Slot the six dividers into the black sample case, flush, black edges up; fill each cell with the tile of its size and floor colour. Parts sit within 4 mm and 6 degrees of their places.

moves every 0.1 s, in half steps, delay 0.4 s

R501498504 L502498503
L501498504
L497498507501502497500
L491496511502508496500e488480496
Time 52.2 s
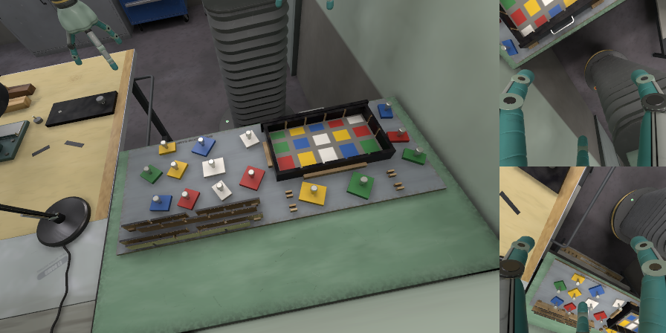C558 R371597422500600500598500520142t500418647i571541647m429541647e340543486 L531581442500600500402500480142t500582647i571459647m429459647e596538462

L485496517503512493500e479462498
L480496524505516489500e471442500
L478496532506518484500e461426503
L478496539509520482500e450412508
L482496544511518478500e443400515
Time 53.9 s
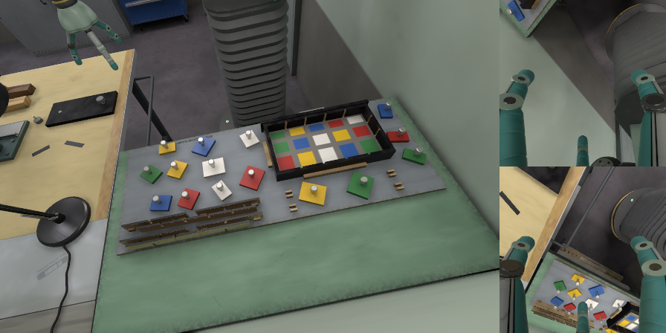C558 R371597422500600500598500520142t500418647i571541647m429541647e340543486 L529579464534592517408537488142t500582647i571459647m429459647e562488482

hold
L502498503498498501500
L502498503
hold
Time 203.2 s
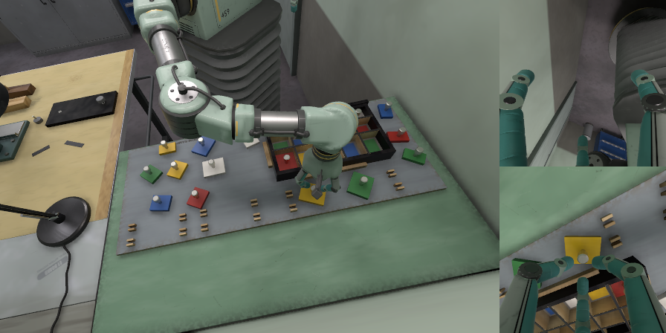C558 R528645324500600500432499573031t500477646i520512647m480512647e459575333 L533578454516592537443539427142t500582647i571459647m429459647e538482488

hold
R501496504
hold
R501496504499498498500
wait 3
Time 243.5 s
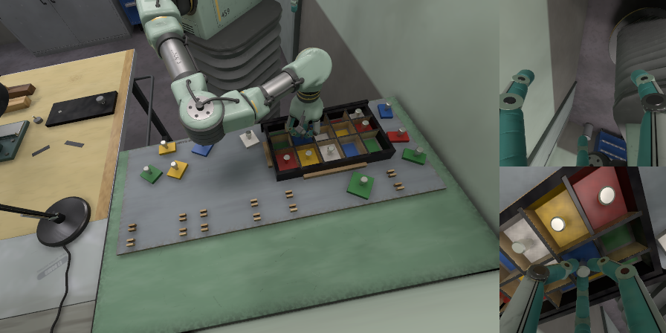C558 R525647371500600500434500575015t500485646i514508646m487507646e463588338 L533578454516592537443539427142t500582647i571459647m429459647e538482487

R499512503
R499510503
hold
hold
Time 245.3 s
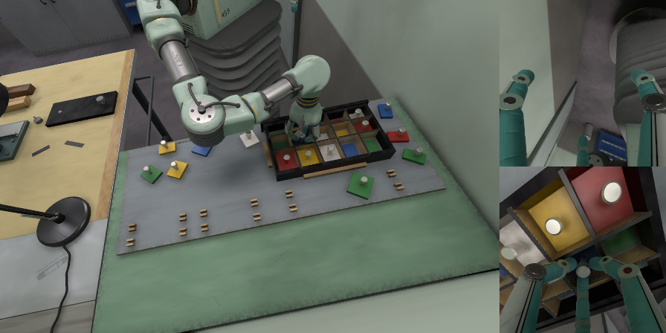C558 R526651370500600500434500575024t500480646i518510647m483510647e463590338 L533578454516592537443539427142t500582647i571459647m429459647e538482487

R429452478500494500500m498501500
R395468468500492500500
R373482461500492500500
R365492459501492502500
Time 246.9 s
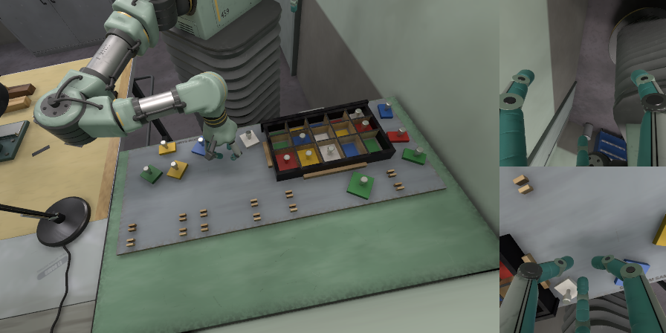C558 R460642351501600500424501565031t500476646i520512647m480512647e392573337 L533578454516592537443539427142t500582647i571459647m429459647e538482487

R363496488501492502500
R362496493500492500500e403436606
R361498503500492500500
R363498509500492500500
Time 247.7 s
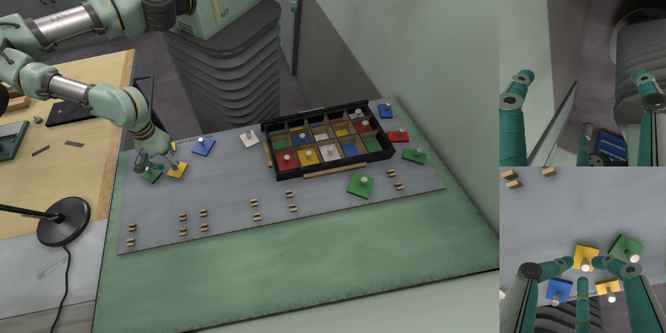C558 R414642347501600500418500557031t500476646i520512647m480512647e355552369 L533578454516592537443539427142t500582647i571459647m429459647e538482487

Re493500515
hold
R497498502
hold
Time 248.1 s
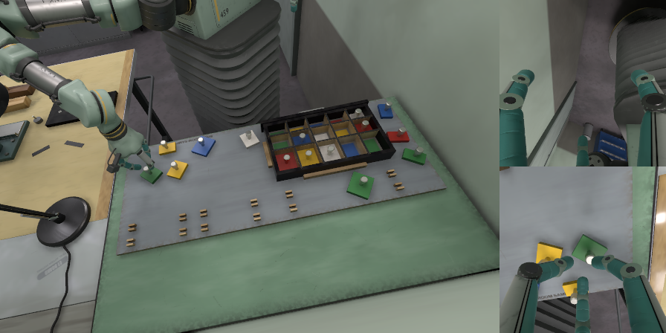C558 R397645348500600500416500554031t500476646i520512647m480512647e349546381 L533578454516592537443539427142t500582647i571459647m429459647e539482487

hold
R499512503
R501524502
R501532502
R501532502t500504500i496498500m504498500
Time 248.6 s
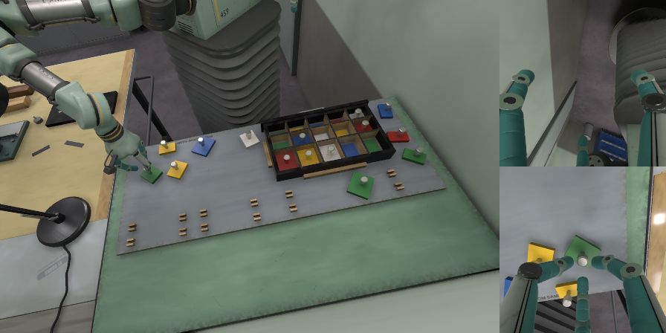C558 R396645348500600500415500553031t500476646i520512647m480512647e348546382 L533578454516592537443539427142t500582647i571459647m429459647e539482487

R501524504t500505500i496497500
R501514504500500500500i495497500m504497500
Rt500505500i495497500m505497500
R501500502t500505500i495497500
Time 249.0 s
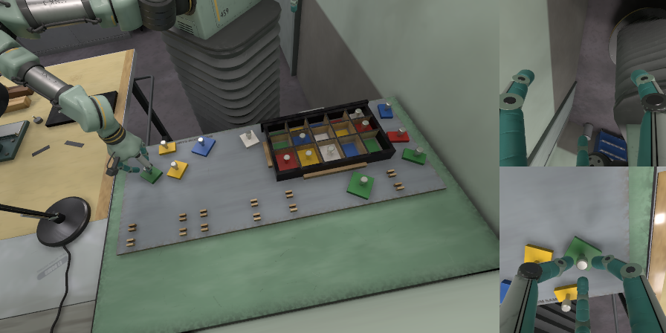C558 R396649348500600500415500553030t500476646i520512647m480511647e349548379 L533578454516592537443539427142t500582647i571459647m429459647e539482487

Ri495497500m505497500
Rt500501500i498499499m502499499
Rt500505497i492495495m508495495
R499494503t500510495i486491491m514492492
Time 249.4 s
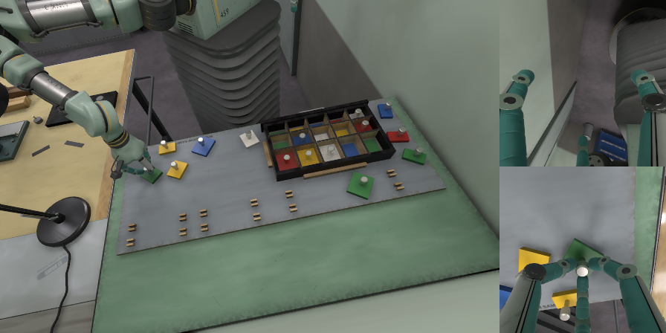C558 R396652349500600500415500553018t500482647i515508647m485508647e350549378 L533578454516592537443539427142t500582647i571459647m429459647e539482487

R499474503t500513493i483490489m517490490
R502448503t500511495i486492492m514492492
R516420501500496500500t500509496i488493494m511494494
R536406499500490500500t500508496e499474513
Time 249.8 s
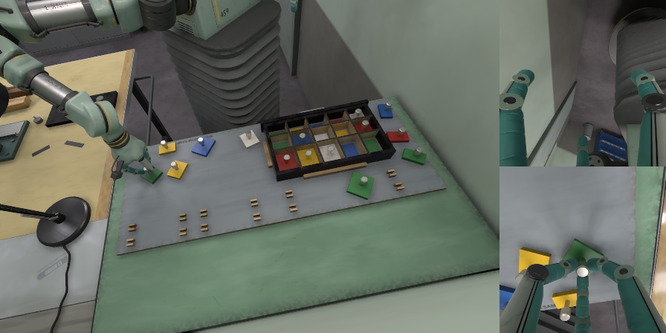C558 R396652348500600500415500553015t500484646i513508647m487507646e350549378 L533578454516592537443539427142t500582647i571459647m429459647e539482487

R573424496500484500500
R605452493500480500500t500509496i487492493
R629478494500476500500t500511495i486492492m513493493
R639492494500476500500t500509496i488493493m511494494
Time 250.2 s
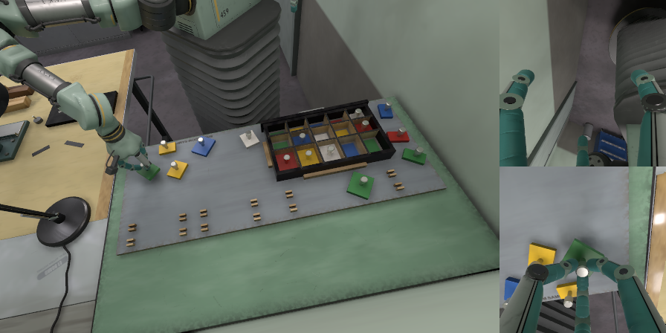C558 R398642348500600500414500552015t500484646i513508647m487507646e349545381 L533578454516592537443539427142t500582647i571459647m429459647e539482487

R641496500500476500500
R643496506500476500500
R641496515500476500500
R641496522499476498500
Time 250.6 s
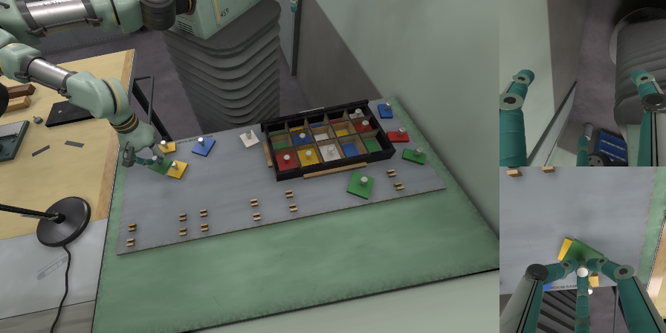C558 R418636346500600500409500540015t500484646i513507647m487507646e356550367 L533578454516592537443539427142t500582647i571459647m429459647e539482487

R642496526499476498500
R640496530499476498500
R639498536500476500500e654572428
R636498540500476500500
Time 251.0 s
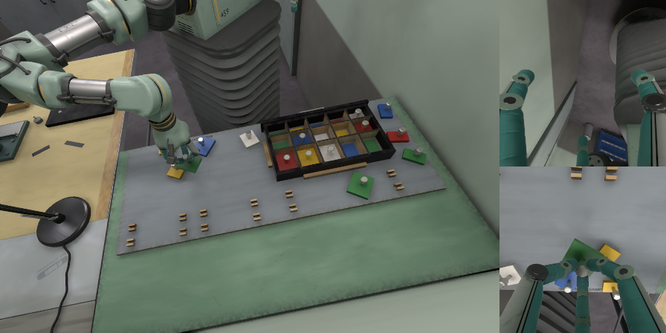C558 R441636347499600500404499527015t500484646i513507647m487507646e373564348 L533578454516592537443539427142t500582647i571459647m429459647e538482487

R635496545500476500500
R633496549499474498500
R633496552499474498500
R631496553499476498500
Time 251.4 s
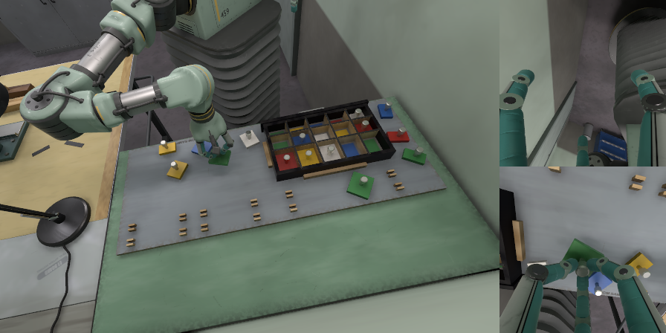C558 R465636352500600500401500514015t500484646i513507647m487507646e397577335 L533578454516592537443539427142t500582647i571459647m429459647e538482487

R628498552500476500500
R622500550500476500500
R600506543500476500500
R573510532499480498500
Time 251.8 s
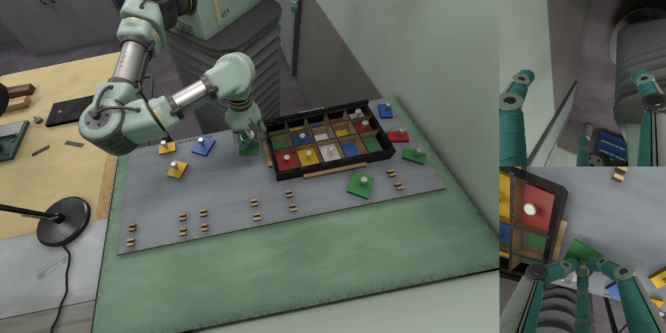C558 R488636360500600500400500499015t500484646i513507647m487507646e425582330 L533578454516592537443539427142t500582647i571459647m429459647e538482488

R542508519499486498500
hold
hold
hold
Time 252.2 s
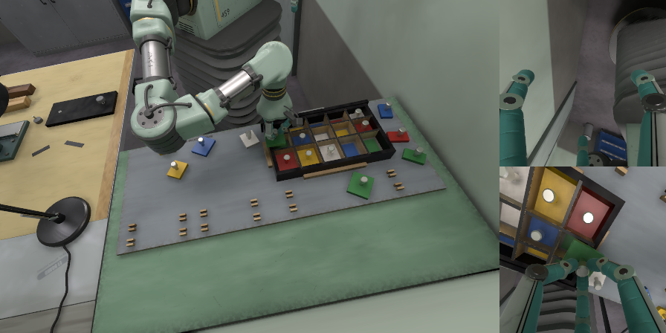C558 R506637367499600500401499485015t500484646i513507647m487507646e446584331 L533578454516592537443539427142t500582647i571459647m429459647e538482487

hold
hold
R499500503
R497504502
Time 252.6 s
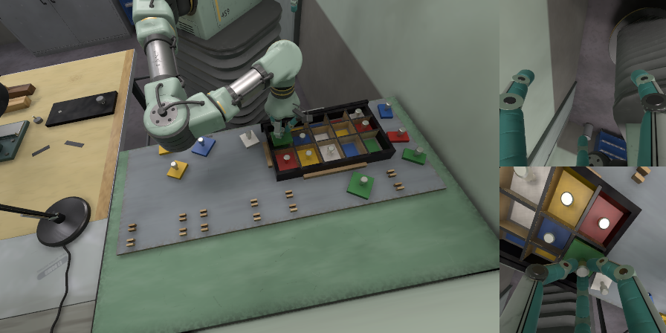C558 R508638368500600500402500482015t500484646i513507647m487507646e448584332 L533578454516592537443539427142t500582647i571459647m429459647e538482488

R497510502501498502500
R497512502
R499512503
R499512503
R499512503
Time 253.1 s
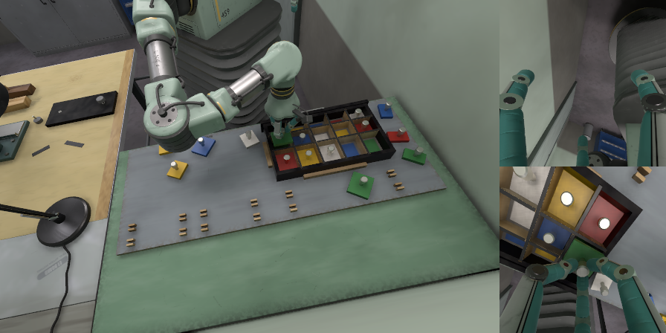C558 R508639368500600500402500482015t500484646i513507647m487507646e448585332 L533578454516592537443539427142t500582647i571459647m429459647e538482487

R499512503
R499512503
R499510503
R499510503
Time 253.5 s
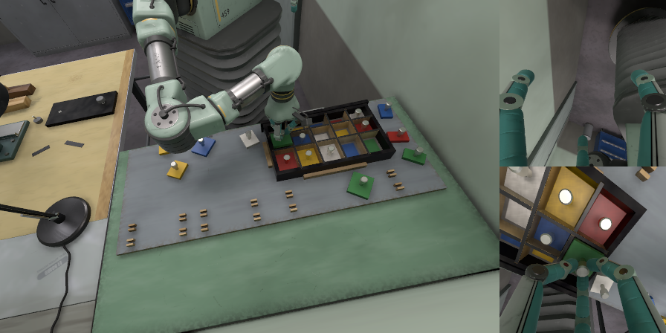C558 R508642368499600500402499481015t500484646i513507647m487507646e448586332 L533578454516592537443539427142t500582647i571459647m429459647e538482487

R499512503
R499512503
R498512501
R498512501i489492493m510493494
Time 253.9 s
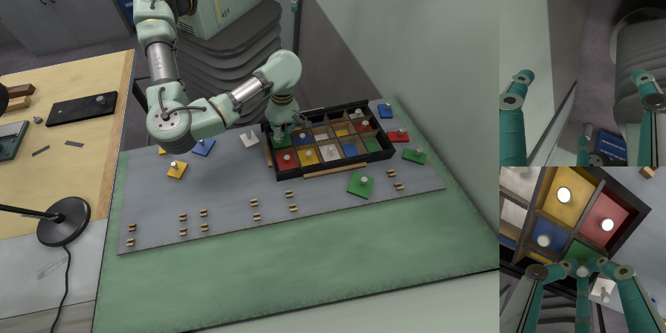C558 R508644368499600500402499481015t500484646i513507647m487507646e448588333 L533578454516592537443539427142t500582647i571459647m429459647e538482488

R498512501
R499512503
R499512503
R499512503
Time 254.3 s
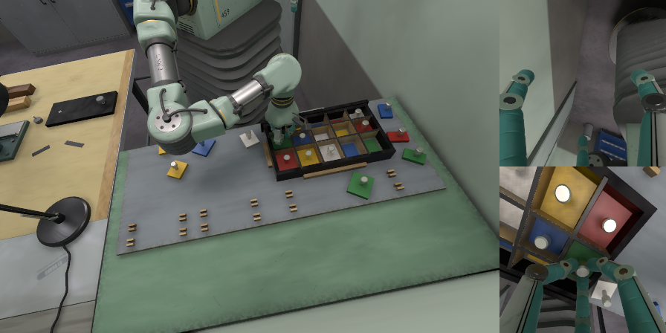C558 R508646368499600500402499481015t500484646i513507647m487507646e447589333 L533578454516592537443539427142t500582647i571459647m429459647e538482487

R499512503
R499510503
R499506503
hold
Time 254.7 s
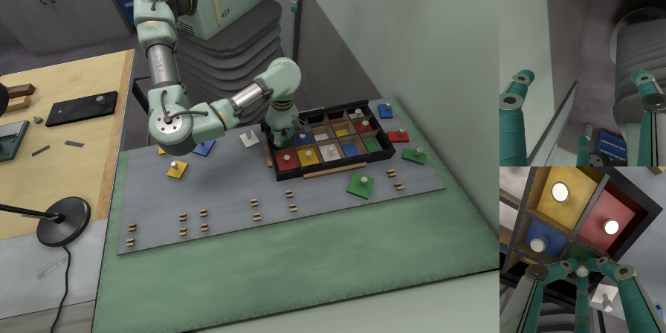C558 R508649368499600500402499482015t500484646i513507646m487507646e447591333 L533578454516592537443539427142t500582647i571459647m429459647e538482487

hold
Rt500507497i492495496m508495496
Rt500502499i497498499m503498499
Rt500499500i501500500m499500500
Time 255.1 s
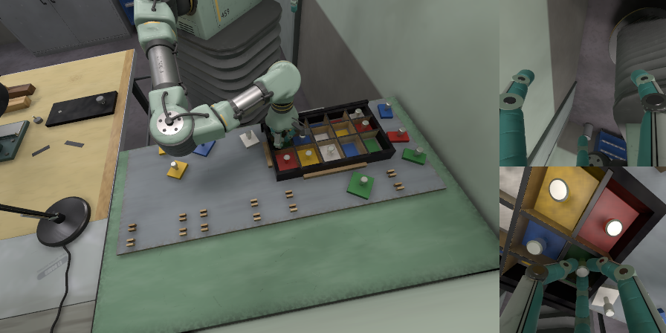C558 R508651368499600500402500481015t500484646i513507646m487507646e447591334 L533578454516592537443539427142t500582647i571459647m429459647e538482487

Rt500498500i502501500m498501500
Rt500497500i503501500m497502500
Rt500497500i503502500m497502500
Ri503502500m497502500
R499498503
R499494503
R499472503m499501500
R498446501t500497500i502502500m498502500
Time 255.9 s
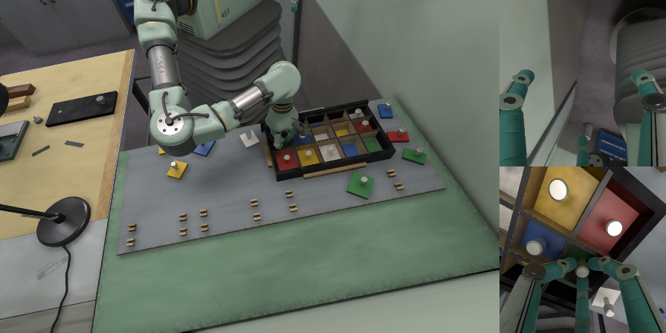C558 R508651368499600500402499481023t500480646i517509647m483509647e447592334 L533578454516592537443539427142t500582647i571459647m429459647e538482487

R498430501
R499434503t500498500i502501500
R499454503
R499474503
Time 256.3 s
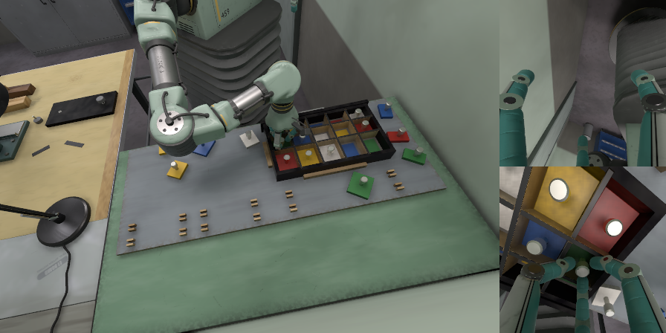C558 R508649368499600500402500482026t500479646i518510647m482510647e447589333 L533578454516592537443539427142t500582647i571459647m429459647e538482487

hold
hold
hold
B500501501
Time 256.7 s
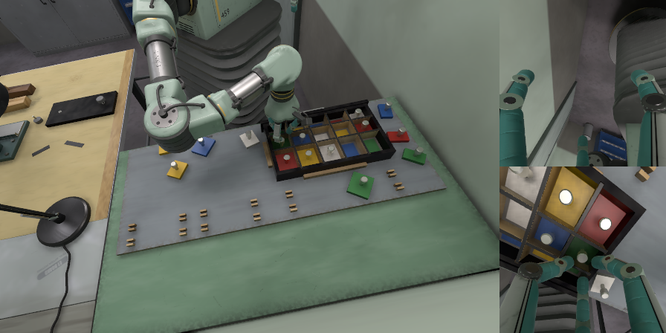C558 R508639368500600500402500482031t500477646i520512647m480512647e448584332 L533578454516592537443539427142t500582647i571459647m429459647e538482487

B504506509
B509516524
B515528541
R511498509498500501500 B520537554
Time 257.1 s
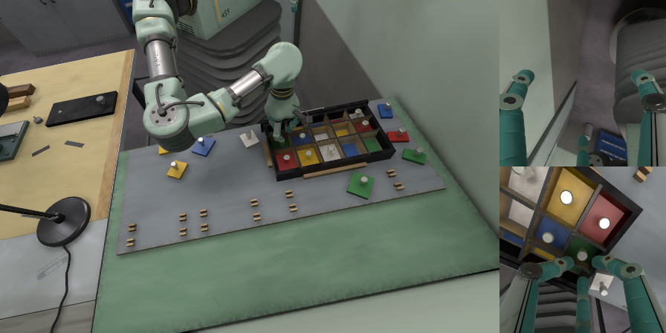C558 R508639368499600500402500481031t500477646i520512647m480512647e448584332 L533578454516592537443539427142t500582647i571459647m429459647e538482488

B523543563
B524546566
B523545564
B521540558
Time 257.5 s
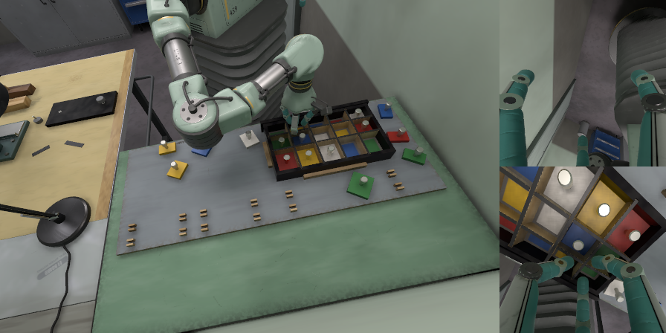C558 R529639378500600501404500471031t500477646i520512647m480512647e476584337 L545578466513592538452539422142t500582647i571459647m429459647e547482502

B517532547
B511521531
B505509514
hold
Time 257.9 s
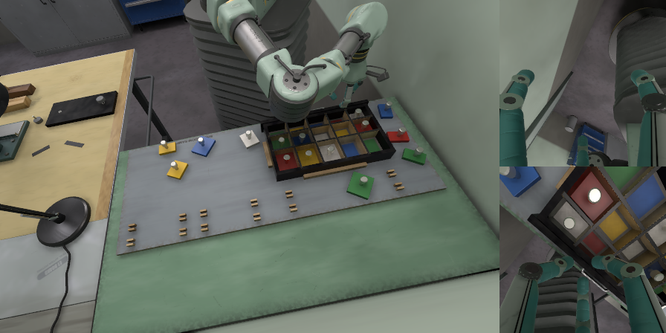C558 R566639403499600500412499453031t500477646i520512647m480512647e518584350 L565578493504592540467539414142t500582647i571459647m429459647e558482526

hold
hold
hold
hold
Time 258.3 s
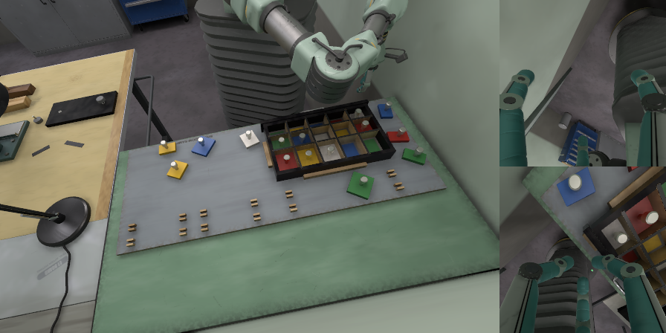C558 R575639412499600500415499448031t500477646i520512647m480512647e531584356 L568578502502592540473539412142t500582647i571459647m429459647e560482533

hold
hold
hold
hold
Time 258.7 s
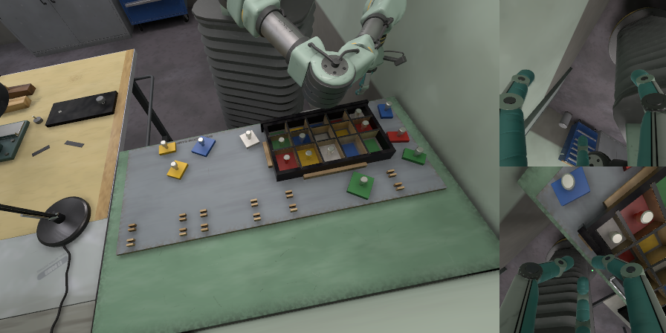C558 R574639411500600500414500448031t500477646i520512647m480512647e531584356 L568578500502592540473539412142t500582647i571459647m429459647e561482534

hold
hold
hold
R513498484500512500500
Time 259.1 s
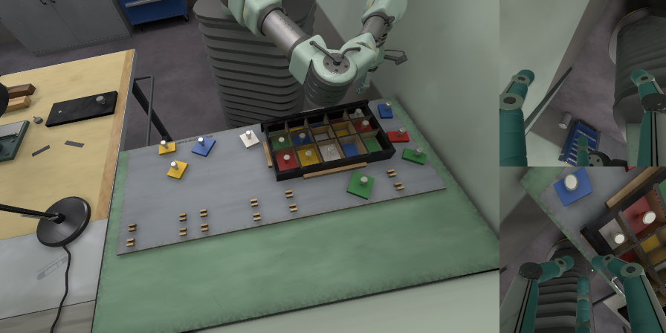C558 R574639411500600500414500448031t500477646i520512647m480512647e531584356 L568578501503592540473539412142t500582647i571459647m429459647e561482534

R528500464500522500500
R547504438500532500500
R560506422500534500500
R570506411499534498500
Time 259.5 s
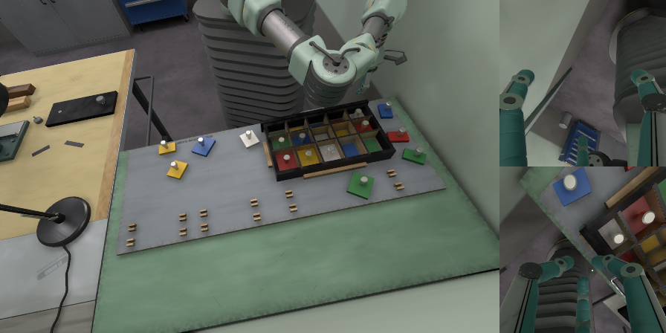C558 R575639410500600500414500449031t500477646i520512647m480512647e531584356 L568578501502592540472539412142t500582647i571459647m429459647e561482534

R575506405499534498500
R577506403499536498500
R575506405499536498500
R571508410497534499500
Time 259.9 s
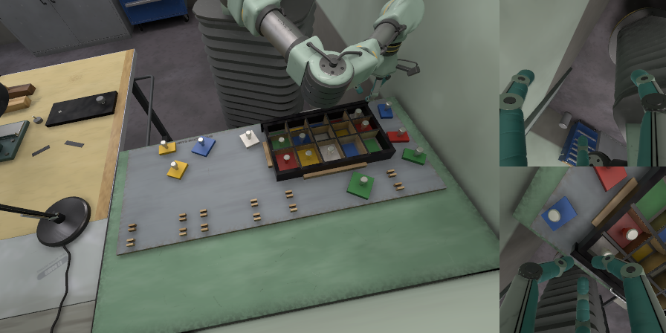C558 R584640398499600500406499466031t500477646i520512647m480512647e529584355 L568578500503592540472539412142t500582647i571459647m429459647e561482534

R566510416497534499500
R553514432497530499500
R538516452499524498500
R521512474499516498500
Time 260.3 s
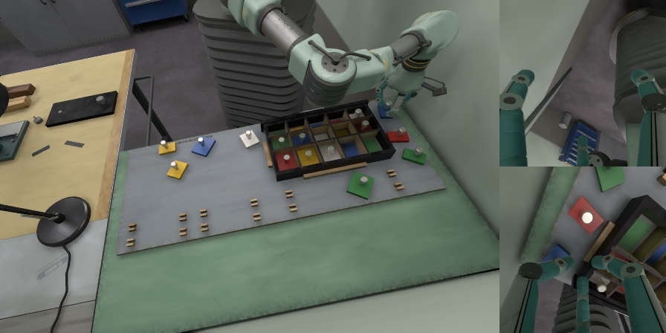C558 R597642382499600501401499486031t500477646i520512647m480512647e532583356 L568578500503592540472539412142t500582647i571459647m429459647e561482534

hold
hold
hold
hold
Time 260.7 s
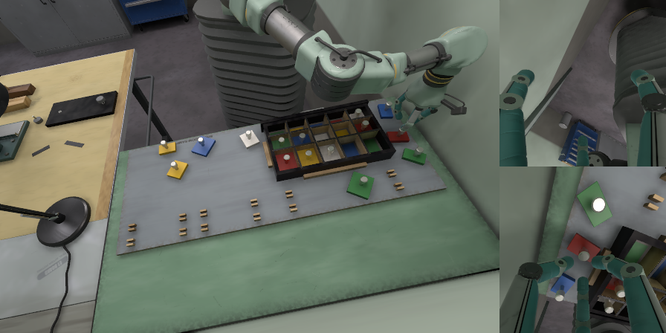C558 R605645372499600500400499501031t500477646i520512647m480512647e535583359 L568578500503592540472539412142t500582647i571459647m429459647e561482534

R495510503
R493522505
R492532503
R495530503t500504500i496498500m504498500
R497522502t500505500i495497500m504497500
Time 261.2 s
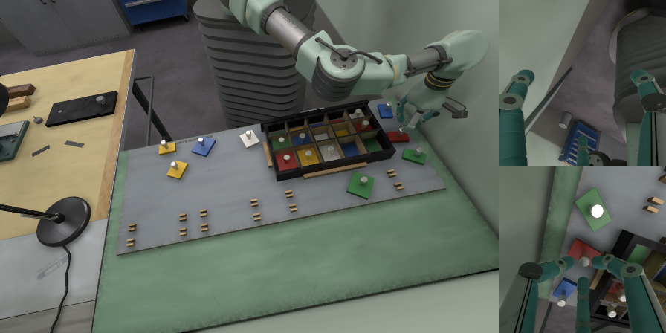C558 R605645371500600500400500503031t500477646i520512647m480512647e535584359 L568578501503592540472539412142t500582647i571459647m429459647e561482534

R498514504t500505500m504497500
Rt500505500i495497500m504497500
Rt500505500i495497500m505497500
Rt500505500i495497500m505497500
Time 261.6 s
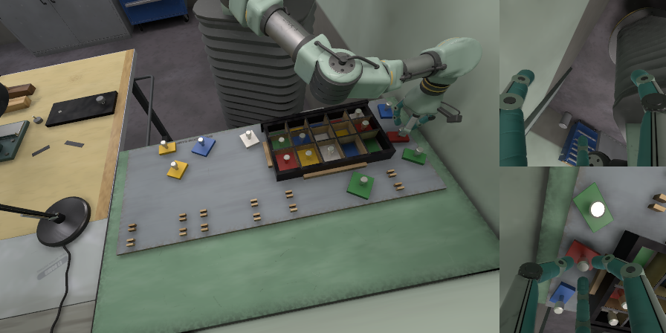C558 R604650371500600500400500503027t500479646i519511647m482511647e535587360 L568578500502592540472539412142t500582647i571459647m429459647e561482534

Rt500501500i497499499m502499499
Rt500505497i491495495m508496495
R498494501t500510494i485491490m514492491
R498476501t500513493i483490489m517490490
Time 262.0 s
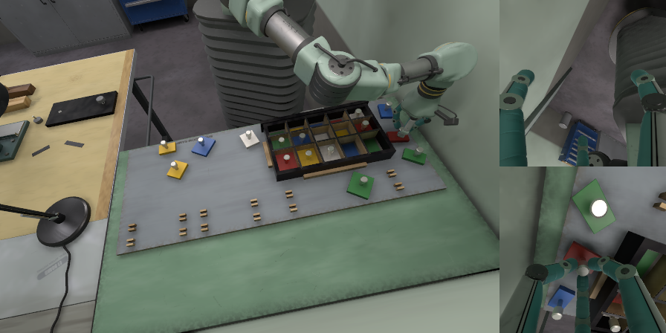C558 R604652372500600500400500503017t500484647i515508648m486508648e535587360 L568578501503592540472539412142t500582647i571459647m429459647e561482534

R497452502m516491491
R487424506499496498500e496468488
R473410514500494500500
R441424524500492500500
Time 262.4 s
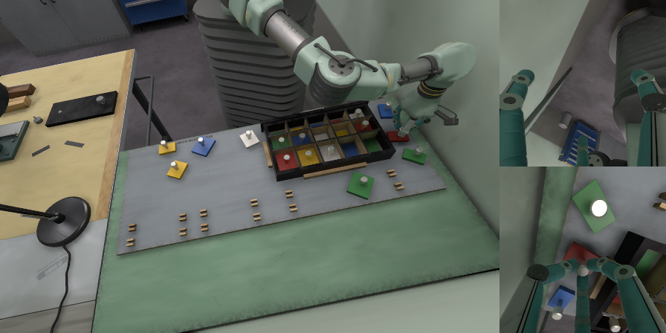C558 R604651371499600500400499503014t500484646i513507647m487507646e535587360 L568578500502592540472539412142t500582647i571459647m429459647e561482534

R410450535500490500500
R387476544500488500500
R378488548501486502500
R376496549501486502500
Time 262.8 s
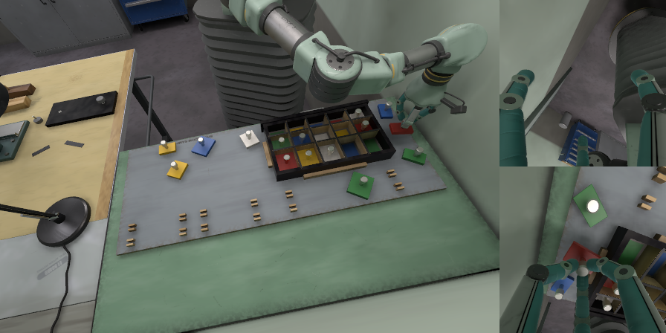C558 R601639373500600500400500500014t500485646i513507646m487507646e532581356 L568578501502592540472539412142t500582647i571459647m429459647e561482534

R376498549501486502500
R380500548501486502500
R386500547501486502500
R407504537501486502500
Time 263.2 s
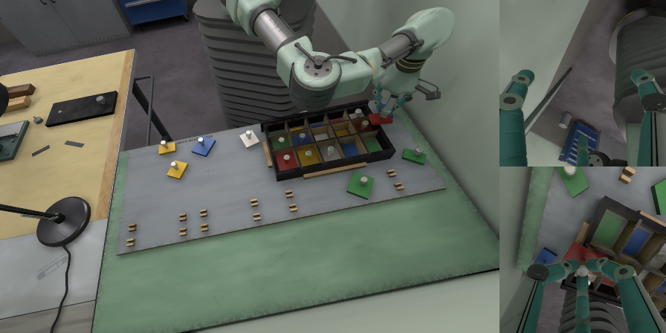C558 R581636380501600499400501492014t500485646i513507646m487507646e518580349 L568578500502592540473539412142t500582647i571459647m429459647e561482534

R430506529501488502500
R459506518
hold
hold
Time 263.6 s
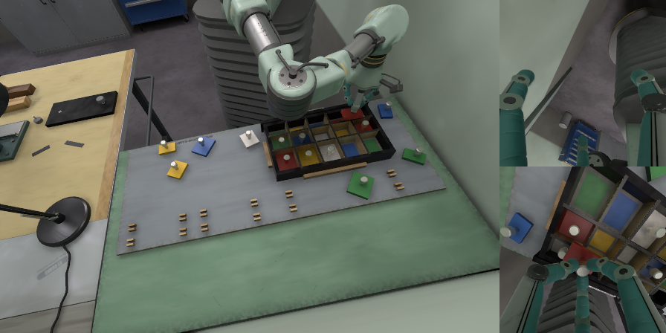C558 R563636388501600500401500484014t500485646i513507646m487507646e507581345 L568578500502592540473539412142t500582647i571459647m429459647e561482534

Ri485490491
hold
hold
R497498502500498500500
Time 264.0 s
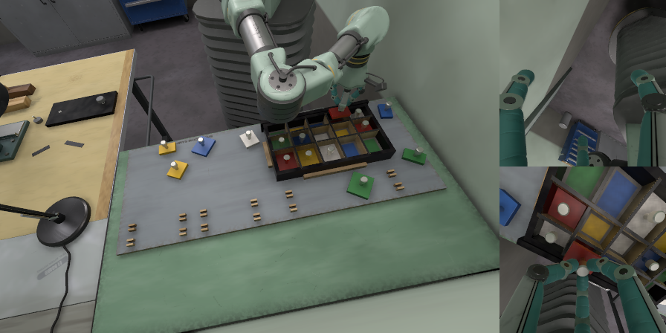C558 R558637390500600500402500481014t500485646i513507646m487507646e504581344 L568578500502592540472539412142t500582647i571459647m429459647e561482534

R498504501500496500500
R498508501
R498510501
R497510502
